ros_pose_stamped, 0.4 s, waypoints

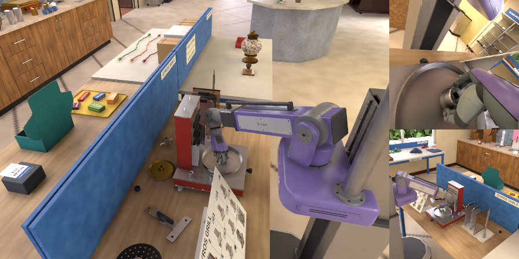R 386 -213 95, -1 0 -100, -50 87 0, 44, tips 14 16 122, 24 75 123, 7 76 123, -8 29 64, -17 31 56. Base. Camera 287 808 1021, 19 -79 -59, -97 -23 -1
pose: {position: {x: 0.3865, y: -0.2125, z: 0.0951}, orientation: {x: 0.258, y: -0.966, z: 0.001, w: 0.004}}
gripper: {position: 0.0440}
thumb: {thumb_x: 0.0144, thumb_y: 0.0165, thumb_z: 0.1218}
index: {index_x: 0.0239, index_y: 0.0751, index_z: 0.1228}
middle: {middle_x: 0.0066, middle_y: 0.0759, middle_z: 0.1227}
ring: {ring_x: -0.0078, ring_y: 0.0285, ring_z: 0.0645}
little: {little_x: -0.0168, little_y: 0.0312, little_z: 0.0563}
base: {forward: 0.0000, left: 0.0000, turn_left: 0.000}

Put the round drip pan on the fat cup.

pose: {position: {x: 0.3862, y: -0.2123, z: 0.0853}, orientation: {x: 0.257, y: -0.966, z: 0.000, w: 0.001}}
gripper: {position: 0.0451}
thumb: {thumb_x: 0.0145, thumb_y: 0.0154, thumb_z: 0.1217}
index: {index_x: 0.0239, index_y: 0.0761, index_z: 0.1228}
middle: {middle_x: 0.0066, middle_y: 0.0769, middle_z: 0.1227}
ring: {ring_x: -0.0081, ring_y: 0.0283, ring_z: 0.0636}
little: {little_x: -0.0168, little_y: 0.0312, little_z: 0.0553}
base: {forward: 0.0003, left: 0.0003, turn_left: 0.000}
